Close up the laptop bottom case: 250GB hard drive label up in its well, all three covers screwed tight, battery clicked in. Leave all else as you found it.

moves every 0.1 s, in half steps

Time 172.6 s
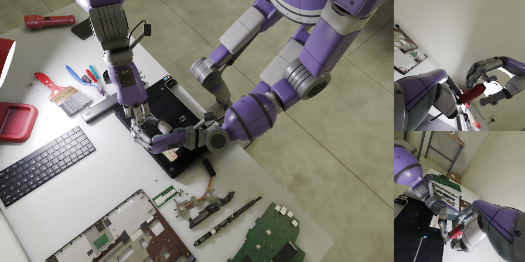C564 R474660343499600497537497407036t515521625i524573625m506572626r490540566e444593435 L472673341421502561561505579009t515470624i521446626m504446625r490465599e583645364

R496498498502420502500
R498498498500412502500
R500498498500406502500
R502500498502396502500e525502412
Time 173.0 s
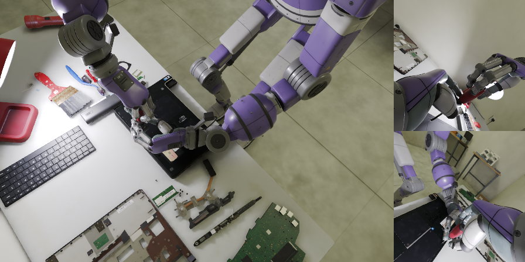C564 R473660343499600496583499445036t515521625i524573625m506572626r490540566e446594424 L472673341421502561561505579009t515470624i521446626m504446625r490465599e583645364

R502500496502388504500
R500500496502388504500 L500500500
R500500500501390506500e544484398
R500498498501390506500
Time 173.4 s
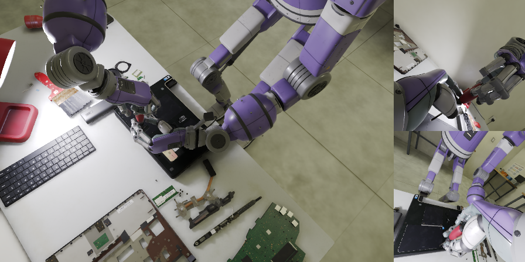C564 R473660343500600495595501531036t515521625i524573625m506572626r490540566e454592403 L472673342421502561561505579009t515470624i521446626m504446625r490465599e583645364

R498498498501388508500e549472412
R498500500501388508500
R498500500501386508500e540476444
R500500500501388508500
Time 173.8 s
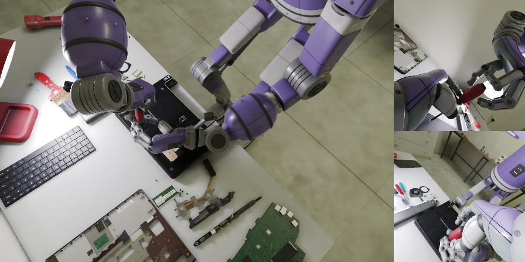C564 R473660343501600495542504591036t515521625i524573625m506572626r490540566e463588388 L472673342421502561561505579009t515470624i521446626m504446625r490465599e583645364

R498500498501410506500
R500500500502442504500
R498500500500476504500
R500500500500492502500
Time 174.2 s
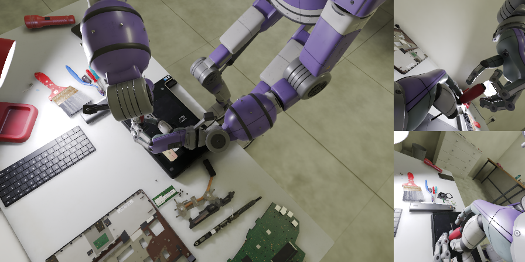C564 R473660343500600496497504600036t515521625i524573625m506572626r490540566e465585385 L472673342421502561561505579009t515470624i521446626m504446625r490465599e583645364

hold
hold
R502500496t500507500i500495500m501494500
R503500494t500512500i500489500m501488500
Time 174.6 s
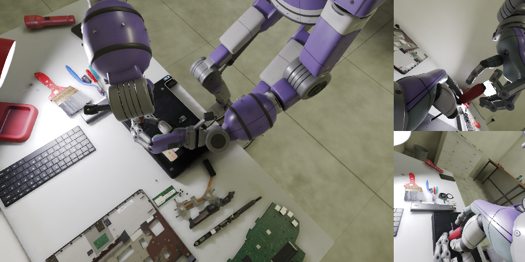C564 R473660342499600496497504600034t515522625i524572625m506571626r490540566e465585385 L472673342421502561561505579009t515470624i521446626m504446625r490465599e583645364

R503500494t500508500i500491500m500492500
R502500496500502500500t501512497i499494499m499494498r500501499
R502502498t502526490i498488496m499488494r500500497
Rt504538481i497482493m499481490
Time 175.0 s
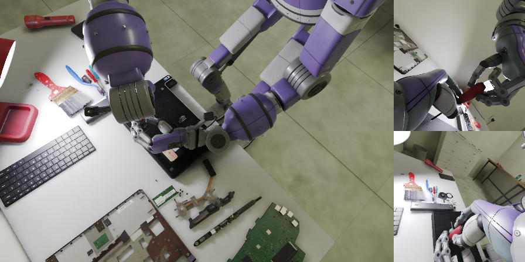C564 R474660341500600496498504600013t516534623i523561624m506563625r490540565e466586384 L472673341421502561561505579009t515470624i521446626m504446625r490465599e583645364

R498502500500502500500t504537480i497482492m499478489r500500497
R498504500t503534483i497484494m499479490r500500497
R500504500t501526488i498488495m500483492r500500497
Rt500524490i499489496m503485493r500500497
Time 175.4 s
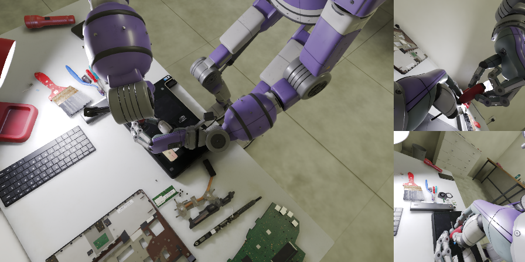C564 R474660342499600496498504600010t517536623i523560624m502562625r490540561e466586384 L472673342421502561561505579009t515470624i521446626m504446625r490465599e583645364

R500506500500502500500t500525489i499488496m503484493r500501497
Rt500526488i498488495r500501497
Rt499525489i498489496m500485494
Rt499523490i498490496m500486494r500501498
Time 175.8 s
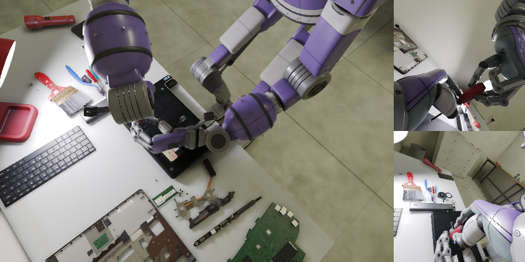C564 R474660341499600496499504600010t517536623i523560624m506563625r490541557e466586384 L472673342421502561561505579009t515470624i521446626m504446625r490465599e583645364

Rt499521491i498491497m500487494
Rt499520492i498492497m499488495r500501499
Rt499519492m499486494r500501499
R500506500498512500500e498498500
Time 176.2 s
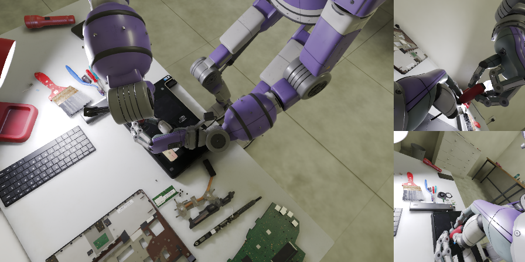C564 R474660342499600496499504600011t516535623i523560624m506563625r490542556e466586384 L472673342421502561561505579009t515470624i521446626m504446625r490465599e583645364

R498506502498554498500t500521492i499491497m500485494
R496506504498598496500t501525489i498490496m500483492
R495506506500618496500t501528487i498488495m499482491e468522543
R497508506501622494500i498489496m499482492
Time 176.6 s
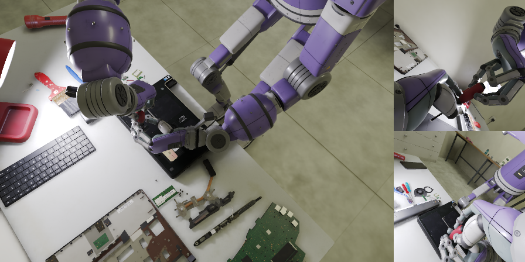C564 R474660342499600496554504584011t515535623i523559624m506563625r490543555e462589389 L472673341421502561561505579009t515470624i521446626m504446625r490465599e583645364

R497506506499624494500e444518581
R497506506499624494500t502529487i498489496m500481492
R498508504499622494500e445516607
R500508504501624494500t502527488i498490496m498482492e452512614
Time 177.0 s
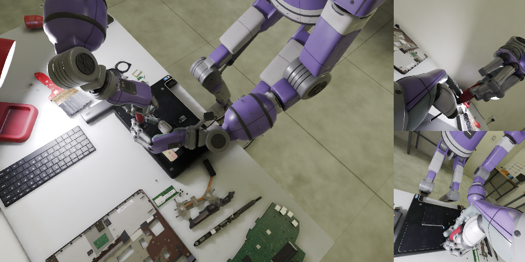C564 R473660343499600496598502521011t515535623i524558624m507563625r490543555e451592408 L472673342421502561561505579009t515470624i521446626m504446625r490465599e583645364

R500508504501624494500t502525490i498491497m498485494e461506613
R500508504499620494500t501523491i498492497m499486494e470496601
R502508504498600496500t501522491i498493497m500485493
R502508502498586496500t501522492m500485494
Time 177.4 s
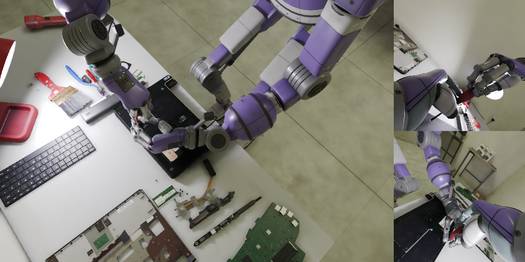C564 R473660343499600497574499433011t514535623i523558624m505563625r490543555e444590428 L472673342421502561561505579010t515470624i521445626m504446625r490465599e583645364

R506508501498578496500t501521492e498510544 Li499501499
R506508501500578496500t502524490i499491497m500484493e513550548
R506508501500580496500t502525490e531586547 Li499502498
R502508500498584496500t502526489m500483493e544598539 Li500500499
